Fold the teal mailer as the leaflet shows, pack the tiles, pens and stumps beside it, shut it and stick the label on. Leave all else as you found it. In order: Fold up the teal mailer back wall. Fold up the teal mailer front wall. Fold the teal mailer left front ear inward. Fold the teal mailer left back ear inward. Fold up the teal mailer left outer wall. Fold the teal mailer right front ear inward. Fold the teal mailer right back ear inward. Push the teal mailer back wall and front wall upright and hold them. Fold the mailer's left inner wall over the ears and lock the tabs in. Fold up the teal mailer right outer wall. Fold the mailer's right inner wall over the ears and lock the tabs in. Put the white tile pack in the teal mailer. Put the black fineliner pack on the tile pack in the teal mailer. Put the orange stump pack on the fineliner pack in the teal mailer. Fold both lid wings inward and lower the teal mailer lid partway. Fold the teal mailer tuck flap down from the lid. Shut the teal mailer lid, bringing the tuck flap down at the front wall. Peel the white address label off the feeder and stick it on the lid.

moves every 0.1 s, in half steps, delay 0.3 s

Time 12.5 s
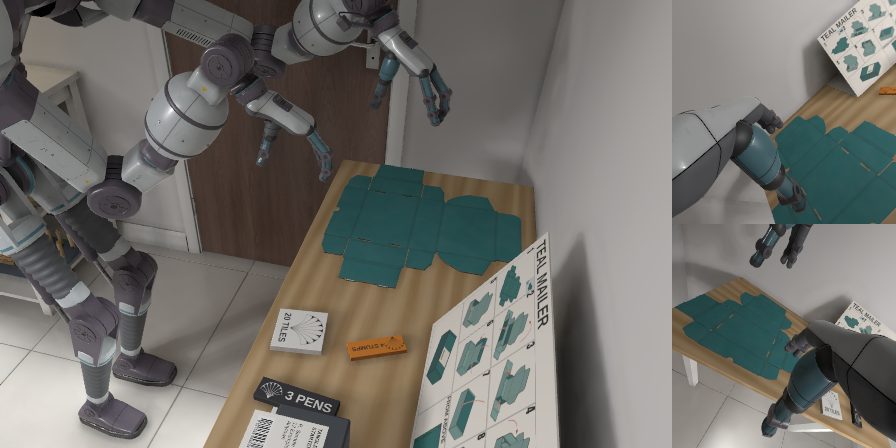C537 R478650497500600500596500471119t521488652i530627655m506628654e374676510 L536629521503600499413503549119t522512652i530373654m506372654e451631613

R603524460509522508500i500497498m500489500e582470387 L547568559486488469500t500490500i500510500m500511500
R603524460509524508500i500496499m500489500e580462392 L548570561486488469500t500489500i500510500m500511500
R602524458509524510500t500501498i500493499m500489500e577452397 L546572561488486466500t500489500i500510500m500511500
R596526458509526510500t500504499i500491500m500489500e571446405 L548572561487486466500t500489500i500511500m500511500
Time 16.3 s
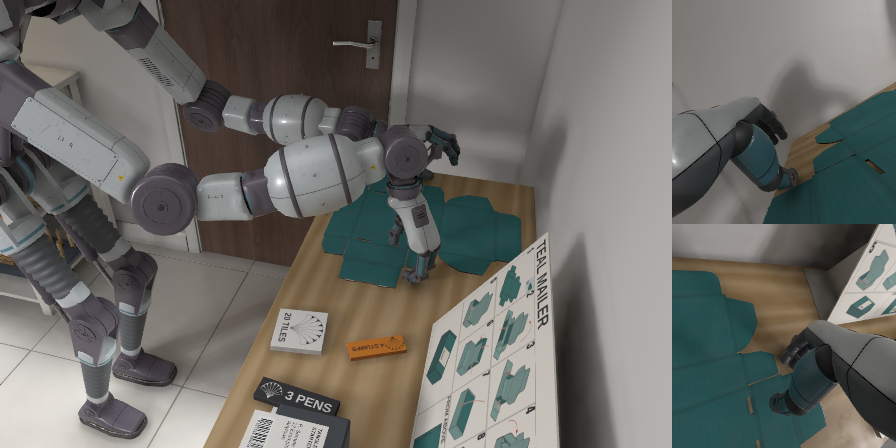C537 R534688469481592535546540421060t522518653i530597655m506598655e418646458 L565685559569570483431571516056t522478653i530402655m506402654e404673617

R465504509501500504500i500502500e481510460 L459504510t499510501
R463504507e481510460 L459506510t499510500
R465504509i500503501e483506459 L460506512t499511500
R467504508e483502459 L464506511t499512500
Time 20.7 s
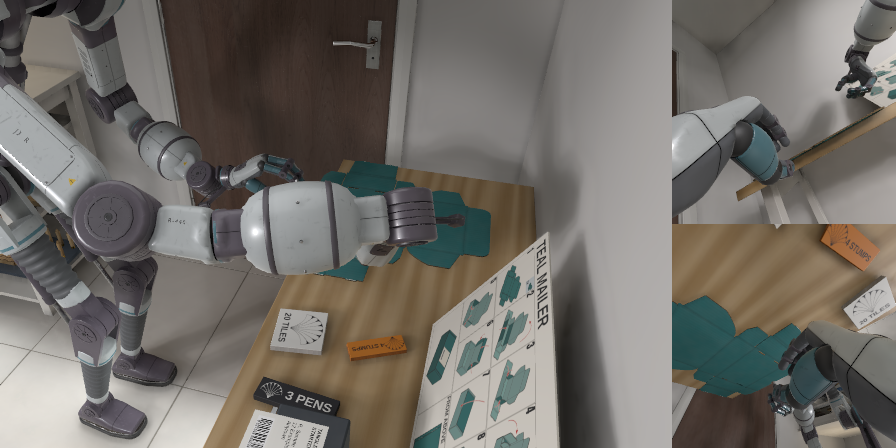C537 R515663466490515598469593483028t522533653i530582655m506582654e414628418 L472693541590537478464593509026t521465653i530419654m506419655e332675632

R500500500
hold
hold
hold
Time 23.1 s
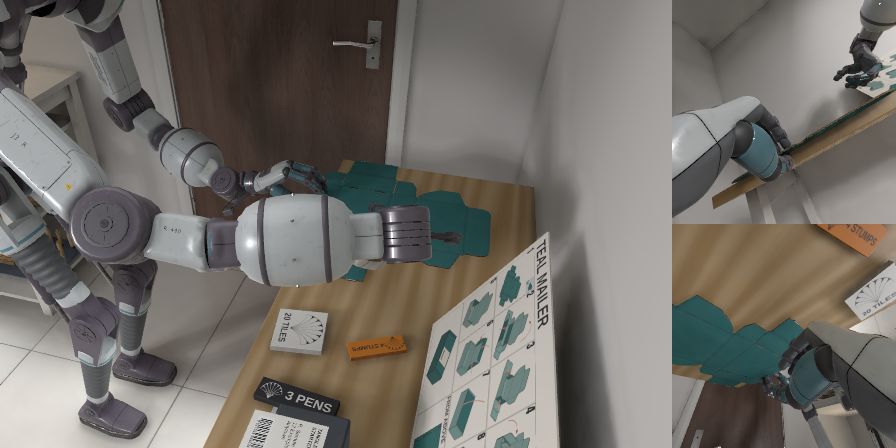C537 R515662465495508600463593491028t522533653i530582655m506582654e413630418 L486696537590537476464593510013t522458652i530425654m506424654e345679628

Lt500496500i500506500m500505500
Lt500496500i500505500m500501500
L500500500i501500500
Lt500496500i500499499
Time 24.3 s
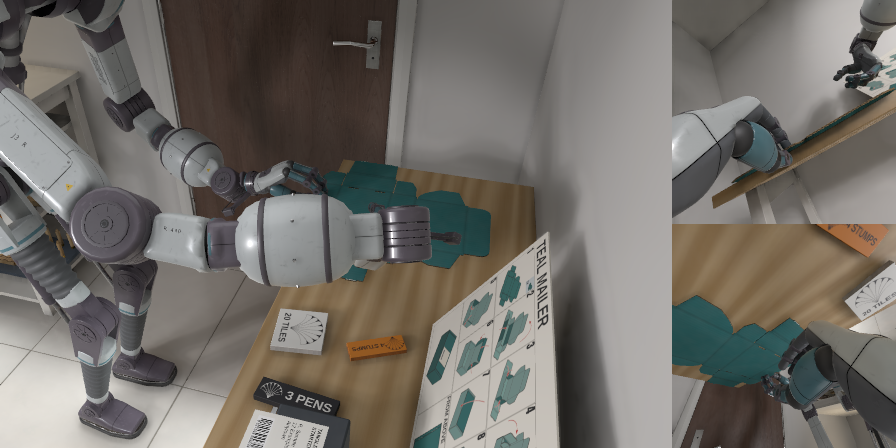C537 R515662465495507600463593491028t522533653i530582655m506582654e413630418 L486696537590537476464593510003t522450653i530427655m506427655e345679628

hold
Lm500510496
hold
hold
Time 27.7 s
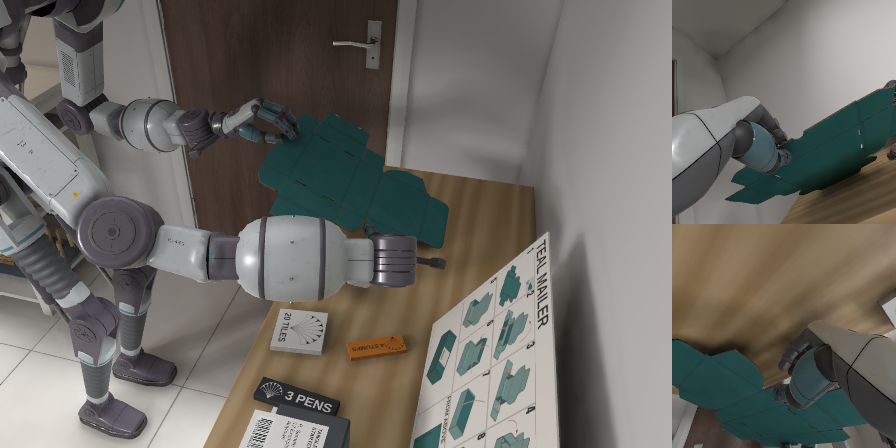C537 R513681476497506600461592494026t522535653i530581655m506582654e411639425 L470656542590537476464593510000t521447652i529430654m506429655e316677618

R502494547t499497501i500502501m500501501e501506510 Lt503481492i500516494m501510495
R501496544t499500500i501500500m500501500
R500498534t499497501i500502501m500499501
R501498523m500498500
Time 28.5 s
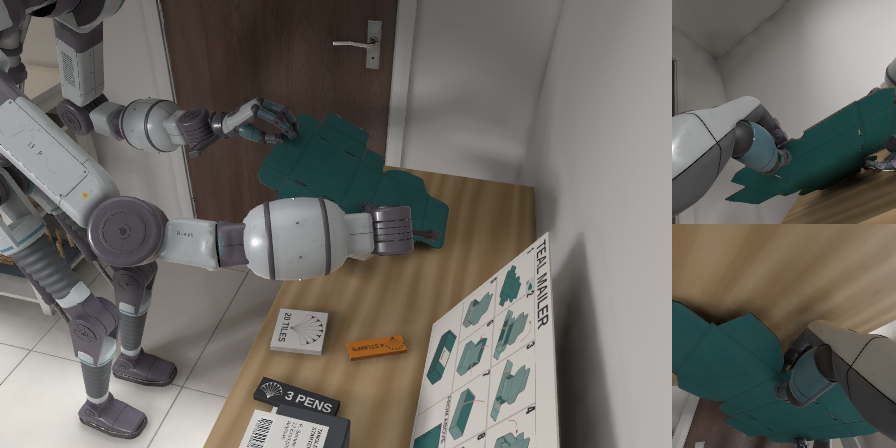C537 R513679493497505600460591494022t521537653i530579655m506579655e411642430 L470656542590537476464593509000t522447652i529430654m506429654e316678618

Rt500506500i500494500m500495500
Ri500494500m500495500
Rt500505500i500493500m500495500
Rt500505500i500494500m500495500
Rt500505500i500493500m500495500
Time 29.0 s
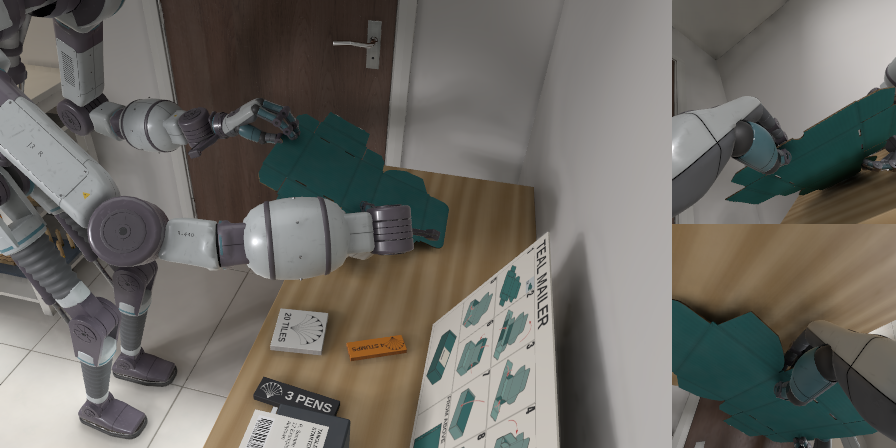C537 R513679493497505600460591494016t521540653i530575655m506577654e411642430 L470656542590537476464593509000t522447652i529430654m506429654e316678618

Rt500505500i500494499m500495500
Rt500503500i500496499m500495500
Rt501505498i500495498m500499499
Rt502515494i500489496m500497497
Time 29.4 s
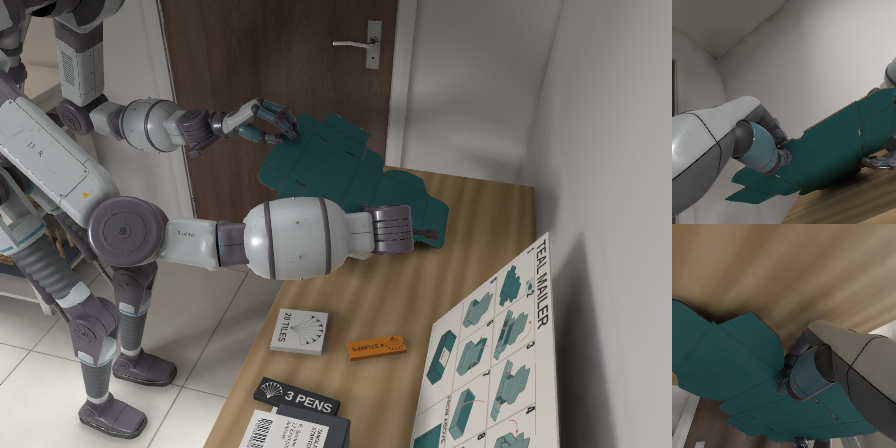C537 R513679493497505600460591494002t521546654i530567655m506569655e411642430 L470656542589537476464593509000t522447652i529430654m506429654e316678618

Rt503525490i499483493m501494496
Rt503527489i499482492m501493496
hold
Rm500493497
Lt503482493i500516493m500511494
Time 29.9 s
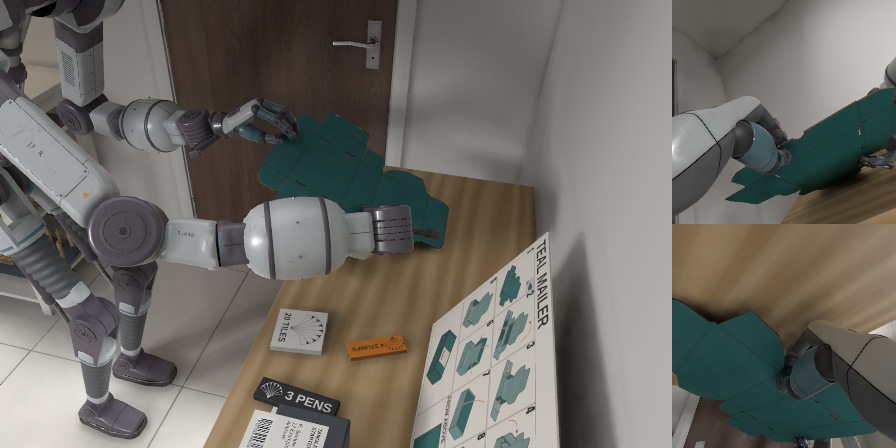C537 R513679493497505600460591494000t522548653i531565655m506567653e411642430 L470656542589537476464593509000t522447652i529430654m506429654e316678618

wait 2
R501500498498500494500 L498500501
R501500498496502489500 L498504501
R501500498496502480500 L498510501501500502500
R501502498496502472500 L498514501
R504500499496502466500 L498516501501500502500
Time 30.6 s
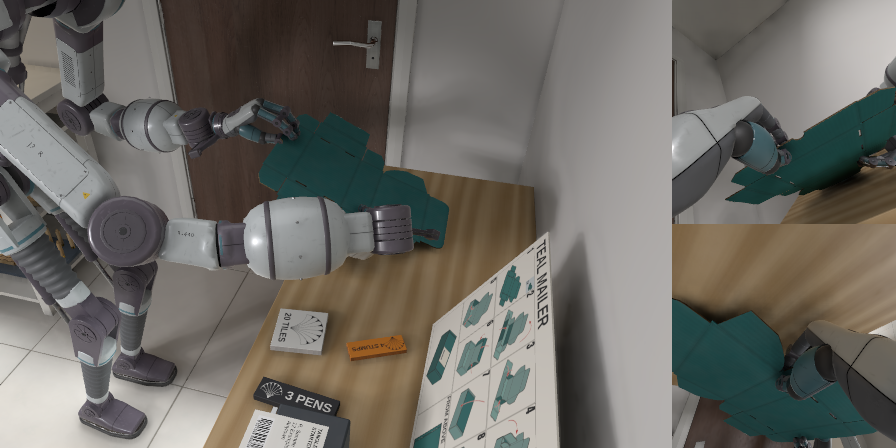C537 R513679493497506600461592494000t522548653i532565655m506567654e411642430 L470656542589537476464593509000t522447652i530430654m505430654e316678618

R501502498495502464500 L498518501
R502500499495500464500i497481492m500496498 L496518501501500502500
R499502498495500464500 L498520501
R500500500495502464500 L498518501501500504500
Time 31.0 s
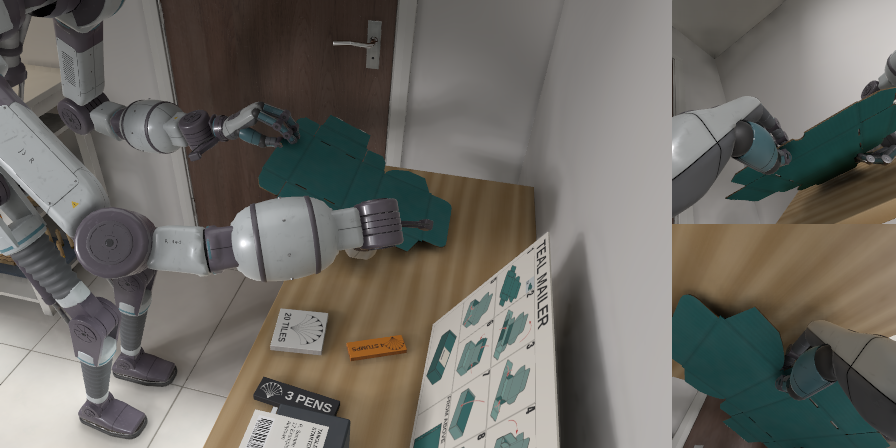C537 R513680492499509600478597491000t522548653i532566655m506566653e406646426 L469659542589539476463592510000t522447652i530430654m505430654e316677619

R498500499495502464500i499478490 L500518500
R498498499495500464500 L499514498501498504500
R498498501497498463500e461518483 L501512498
R498496501497498463500 L503508495501500504500
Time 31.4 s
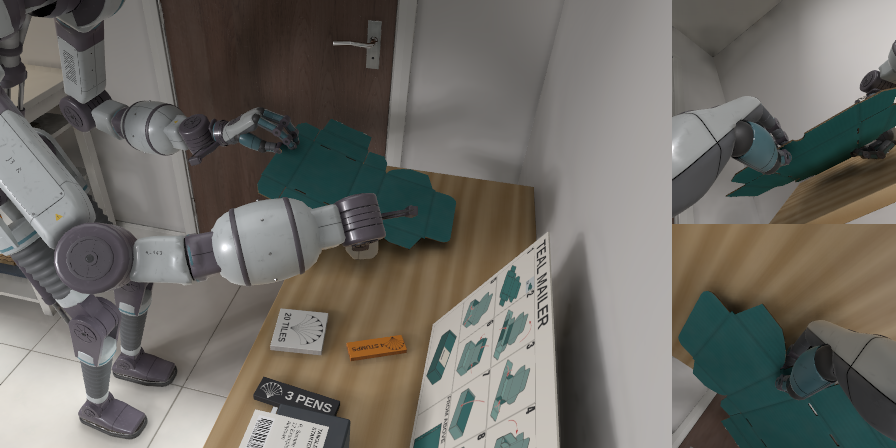C537 R514680492503514599506599486000t523549653i529568656m506564653e396652421 L469663542588540476461592511000t522448652i530430654m505430654e316676621

R496498501497498463500m500499500 L506508494501500504500
R495498504497498463500 L506508494
R493498504497498463500 L506508494501500504500
R493496504495498464500t499523490i503474489 L506508494
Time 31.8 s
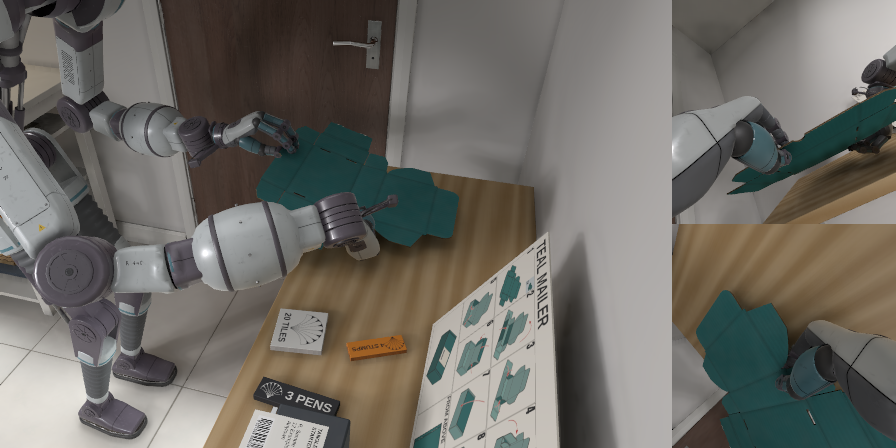C537 R514680491505516599528595483000t522549653i526569655m506563652e391654418 L469665542588542476460591511000t521448652i530431654m505430654e315677619

R491498505495496464500 L506506492499500504500
R490500507495496464500t497521491i503474489m501497498 L506508492e510504497
R490500507497496463500 L506508492501498504500e517502509
R488500508497496463500 L508508493e518502511
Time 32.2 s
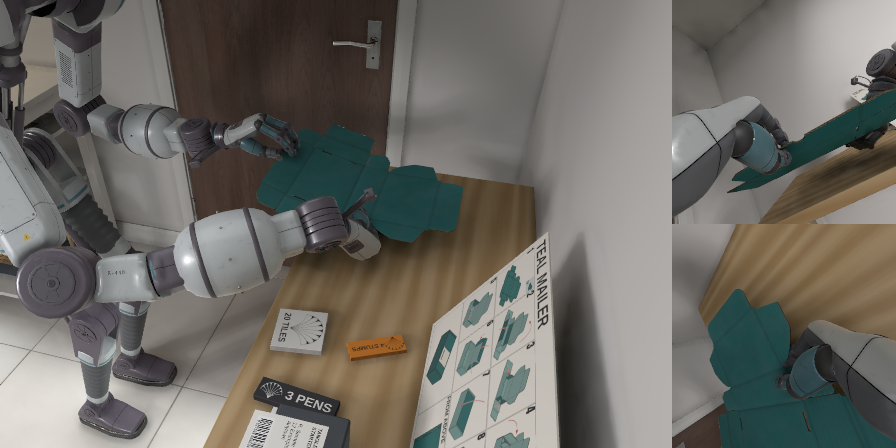C537 R514679491509518598551584480000t524550652i526570656m506563652e383658417 L470666541587544477458590512000t521448652i530431653m505430654e314678616

R488500508495496464500t496521491i504472488 L508508493501500504500
R488502508495496464500 L508510491
R488502508493496464500t495520491i503475489 L509508489501500504500
R487502506493496463500t493521491i498476490 L507508489
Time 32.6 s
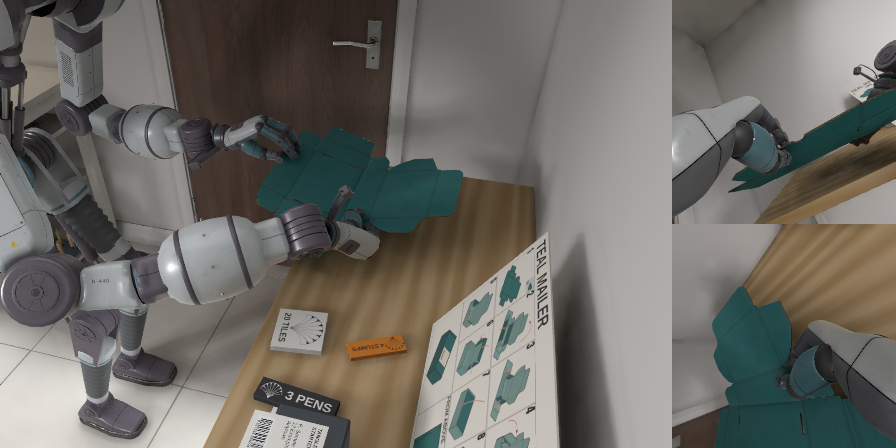C537 R512679490511520597573565478000t524551652i524570656m507563652e374663416 L470668540586546478456589512000t521448652i530431653m505430654e316678617

R489502504493498463500 L508506491499498504500
R489504504493500464500 L506506492
R489504504493500464500i503475489m500495497 L508504491501500504500
R487506504493498463500 L508506491
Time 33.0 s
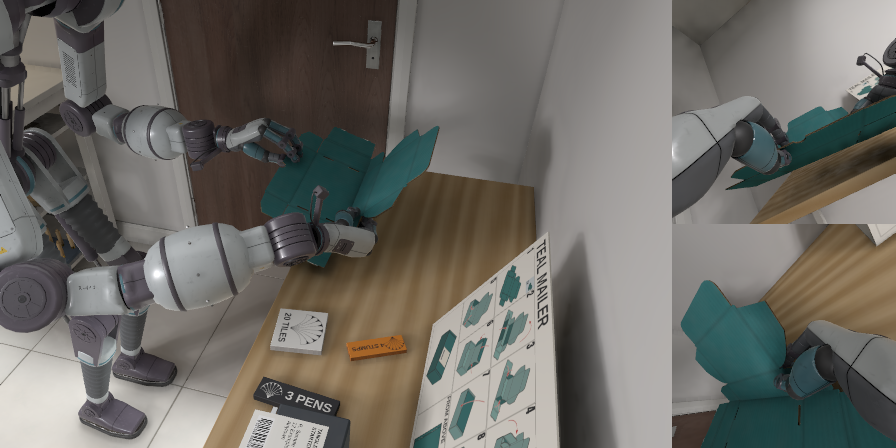C537 R511679490514522597586546477000t526550652i531568655m507564652e368666417 L471669539585548478454588513000t521449652i530432653m505430654e318678617

R487506506493498463500 L508506491501500502500
R487508504493498464500 L506506492501498502500
R486508502493498464500t495521491i502475489 L506504492501498504500
R486510502493498464500 L506504492
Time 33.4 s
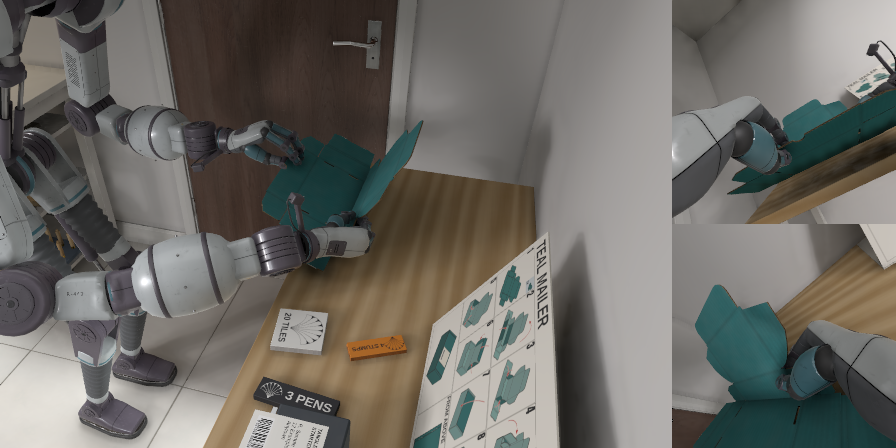C537 R508680490520524595595518475000t523550652i526568655m506564652e360671420 L473671537584550478452587513000t521449652i530431653m505430654e321679618

R489510504493498464500 L508504493501500504500
R486510502493498464500t493522491i498478491 L506504492
R485510500494500466500 L506504494499500504500
R482510501495500470500 L506502494499498504500
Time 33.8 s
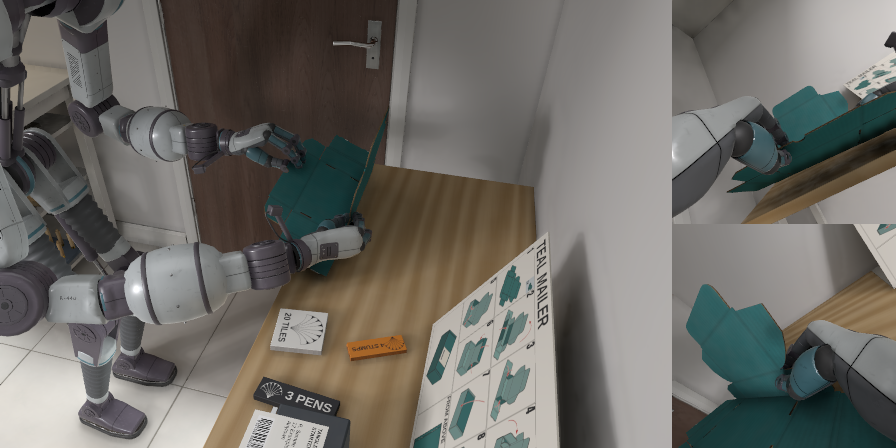C537 R506681490525524594597495476000t524549652i531568655m506564652e356675425 L473672536583552479450586513000t521449652i530432653m505430654e323679619

R480512502494500475500 L508498491501498504500
R482516501496500480500i497481491 L507500489
R486518502500500487500 L505504490t505478491i500511495e513504502
R494514502504500501500 L498512492498500499500e488504487
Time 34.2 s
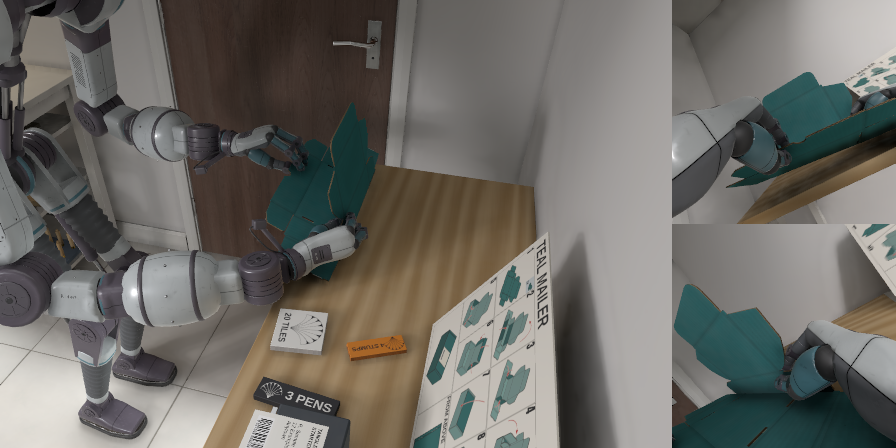C537 R503682490530524592593470477000t524548653i532566655m506565653e350682439 L475673535582554480448584513000t520449653i530433653m505429654e328680620

R502510501508500512500 L491522497497500497500
R511502501510500524500e511482453 L484530496496500495500e450502459
R517500501512502532500i501481492m500491496e519472431 L480538498498500492500e448500461
R519500500511502534500 L482544501497500490500e466496483
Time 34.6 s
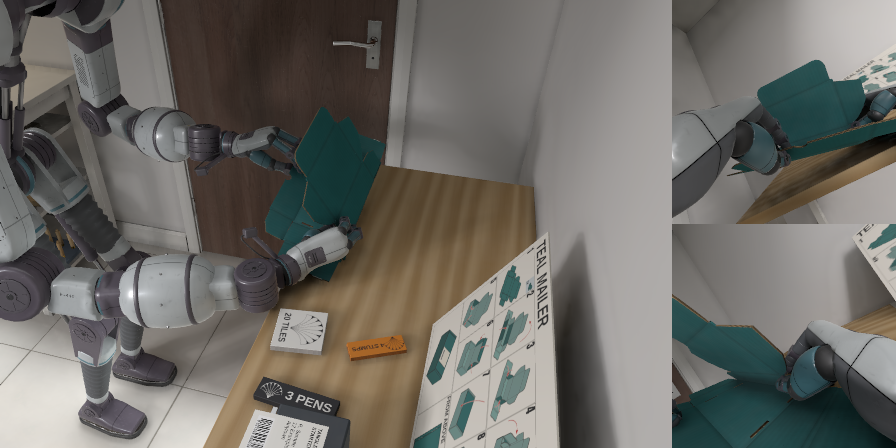C537 R501684490530524592592466479000t521547653i528565654m506567653e349683439 L475674534582554481448584513000t519450653i530435652m505429654e326680618

R518500499509502535500i502480491 L484546503497500490500e496490520
R518502497509500535500 L486546502497500490500e522488550
R518502497508500533500 L490546503500500492500e534488556
R515504495506500532500i499482492 L492548502500500492500e536492548
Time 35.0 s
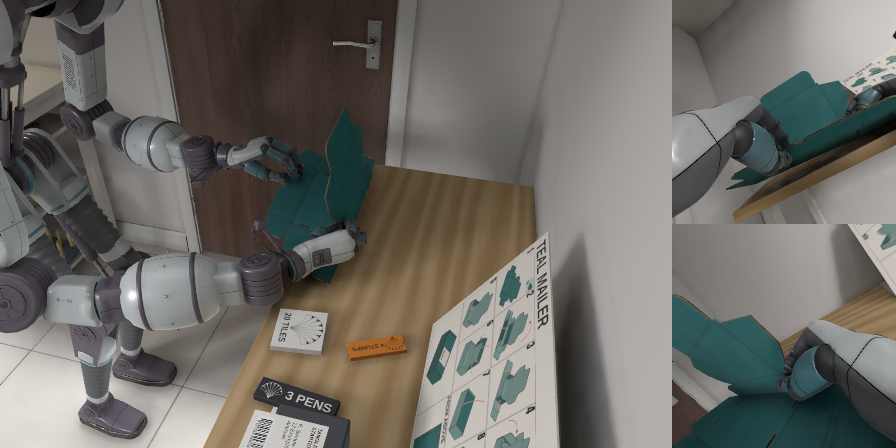C537 R504684489525524594597488477000t519548653i525565654m505566653e354676425 L471682535585548480453587511000t521450653i531433652m505431653e319679616

R513504494504500528500 L494540502498500492500e531494534
R509504495505502522500 L496534501t505477491e521496521
R506506498503500516500t498518493i503484493m501495497 L498524501499500498500t504482494i499509497m501506497e512498511
Rt500506498i503494498m500498499 Lt501494498i500503499m500502499e503500503
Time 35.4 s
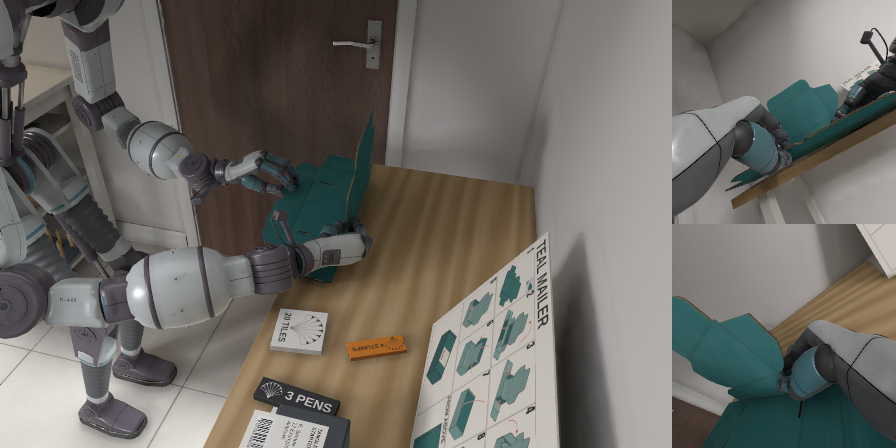C537 R507684489520524595597509477000t520548653i529565655m505565653e359670418 L469689535588543479458590510000t521450653i531433652m505431653e325678625

Rt501500500i501500500m500501500 Lt500501500i500499500m500499500
R500502500500500500500t500499500i499501500 L500502500
Rm500501500 Lt500500499i500499500m500499500
Rt499499500i499500500m500501500 Lt500500499i500499500m500499500
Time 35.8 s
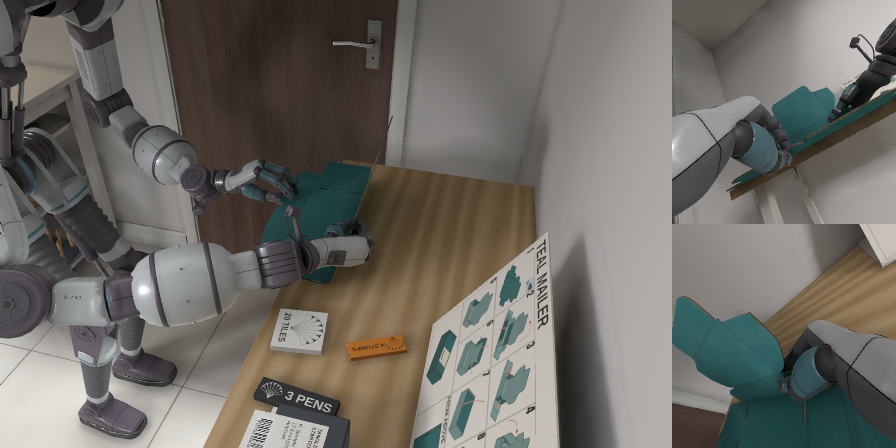C537 R509684488518524596595521477000t520547653i528565655m506565652e363667415 L469694535589540478461592509000t522451653i531432653m506431653e329677628

Rt499497499i499502499m500503500 Lt500502499i500497500m500497500
R498500501t500493500i499512501m500507501 Lt500508500i500491501m500492500
Rt501491500i501514499m500511501 Lt500514500i500485501m500489501
Rt501490500i503513499m500513501 Lt500514500i499485501m500488501
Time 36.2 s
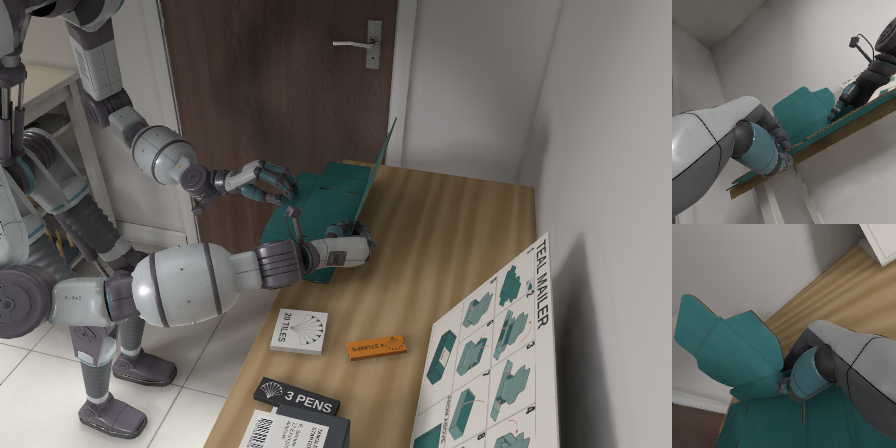C537 R509684488518524596595521477002t520545653i527568655m505567653e363667415 L469695535589541479460591509003t521454653i531430653m505429653e329677628

Rt501494500i503506499m500509501 Lt500512501i499487501m500489501
Ri502502500 Li499493501
Li500498500
Lt500501500i500501500
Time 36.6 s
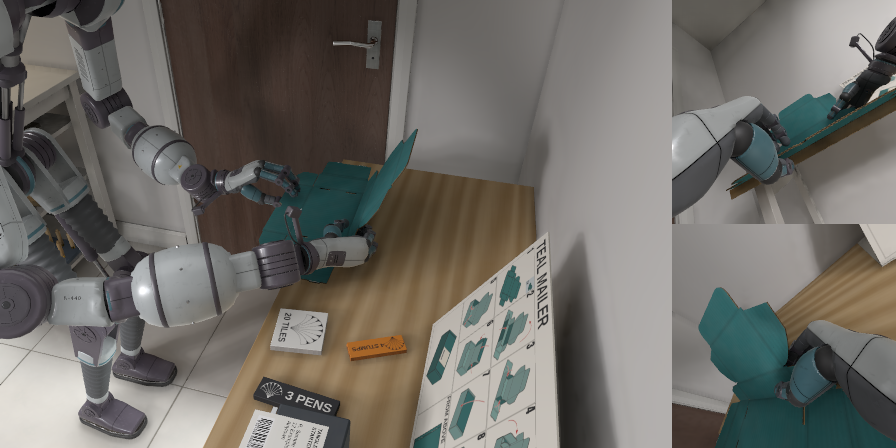C537 R508684488518524596595521477025t521535653i528582654m505580654e362667415 L469695535589541479460591509031t521467653i530415654m505417654e329677628

Li500502500
hold
hold
R503500497502500506500 Lt500503500i500497500m501497500
R504500493504500511500 Lt500507500i500493500m501494500
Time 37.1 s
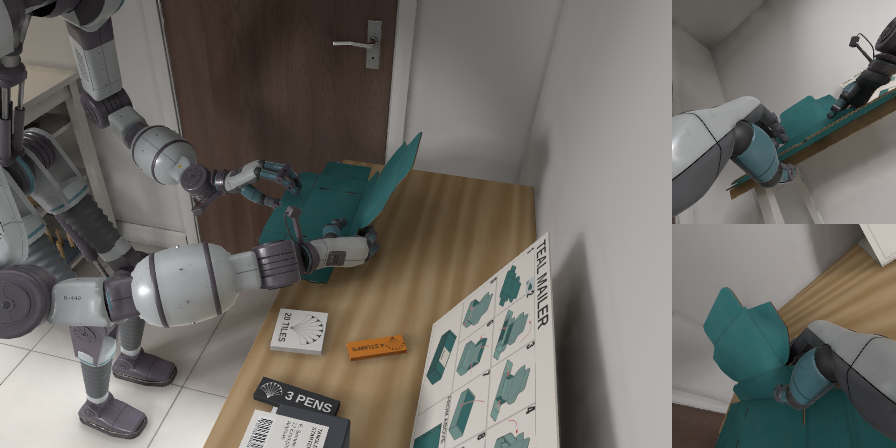C537 R508684488518524596595521477029t521533653i530583654m505582654e363667415 L469695535589541479460591509040t521472653i530412654m505411655e329677628

R507500483504500520500 Lt500510500i500490500m500491500
R508502472506500525500 Lt500511500i500489500m500489500
R506494452505500524500 Lt500511500i500489500m500489500
R498488434503500516500 Lt500511500i500490500m500490500
R491482415500500508500
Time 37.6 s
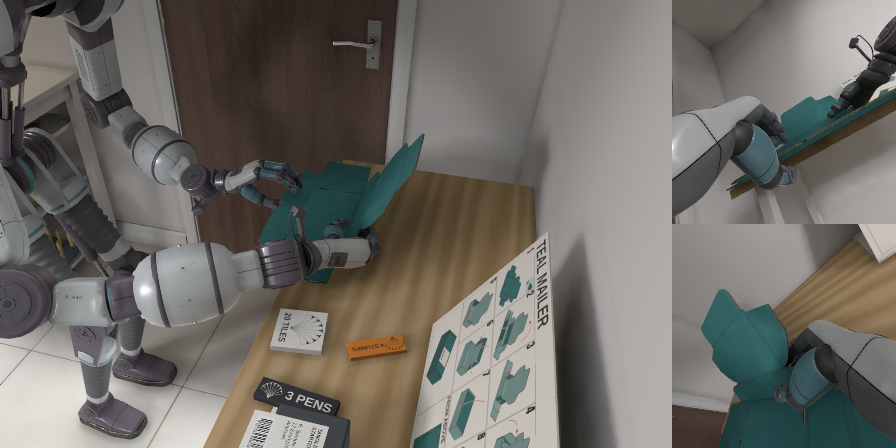C537 R509684487516523596593529478029t521533653i530583654m505582654e364666413 L469695535589541479460591509052t521478653i530405655m506406655e329677628

R486480408499498502500t501498500i500502500m500502500
R482478422495494497500t501495500i500505500m500506500
R481480445490490495500t500491500i500508500m500509500
R476482476484484490500t500489500i500510500m500511500
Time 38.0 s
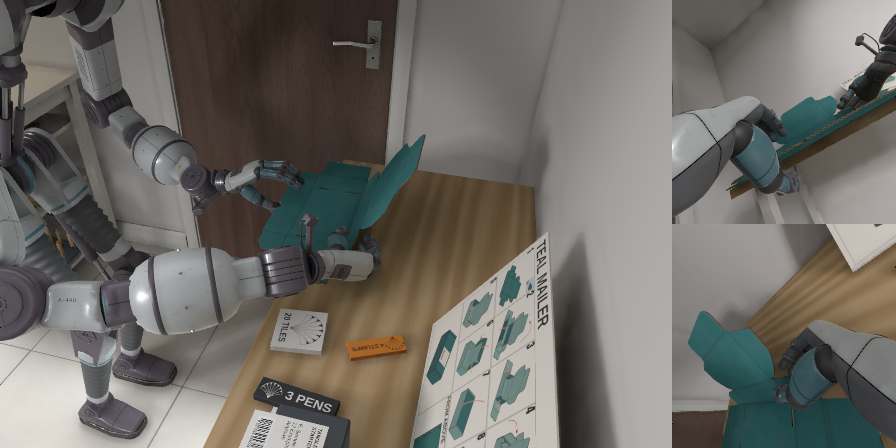C537 R508682472513522597589541478029t521533653i530583654m505582654e364660405 L469695535589541479460591509078t521492654i530392655m506393655e329677628

R471484501479478486500t500489500i500511500m500511500
R467484516476474484500t500489500i500511500m500511500
R467484521474472485500t500489500i500511500m500511500
R467484523474472485500t500492500e506476477
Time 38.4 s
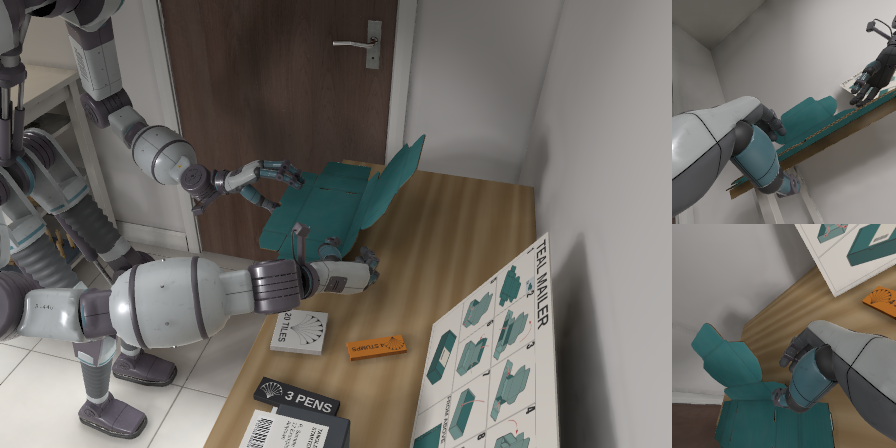C537 R504678462507530595592534483049t521524653i530592654m505593654e362656399 L469695535589541479460591509080t521492653i530392655m506392655e329677628

R467484523474472483500t500495500
R465484521474474485500i500502500 L501498498501496502500
R465484523476474484500 L503494495501492502500
R467484523476472484500 L506490492501484504500
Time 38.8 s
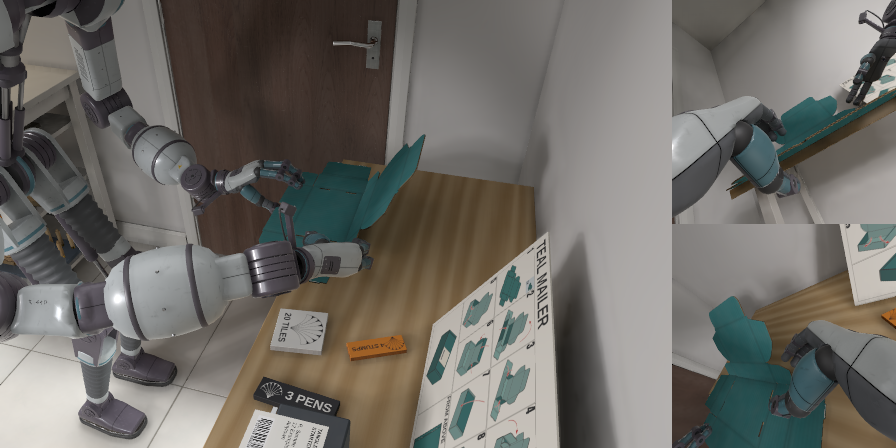C537 R496675466493547588598522496073t521512653i530605654m505605654e362652395 L469695535589541479460591509080t521492653i530392655m506392655e329677628

R470484524476472484500 L510486491502478506500
R477488528476472484500 L511484488500474508500e461522399
R486494529478472484500 L509486489500474506500e479518419
R500498534480470483500 L508488491501480504500e496512447
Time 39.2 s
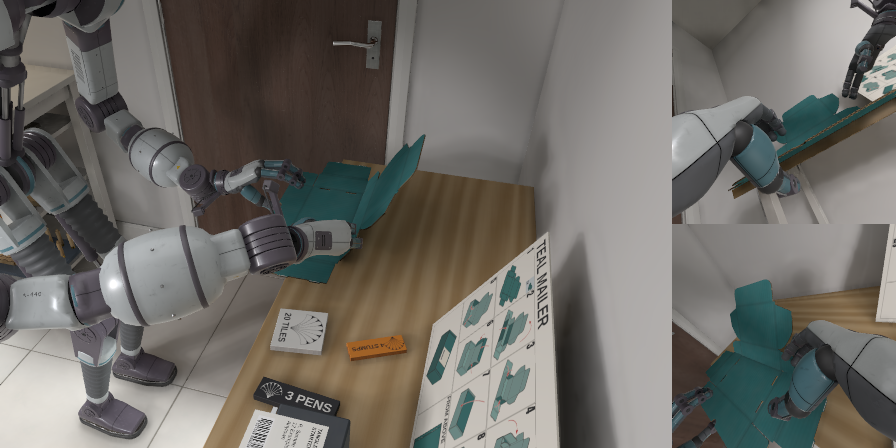C537 R489673471484563576599511512075t521510653i530606654m505606654e363648392 L470693534589543486458590506080t521492653i530392655m506392655e323680616

R508502539482470483500 L506492494501486504500e503508470
R513500542482470483500
R510504541482468483500
R512502538483468480500
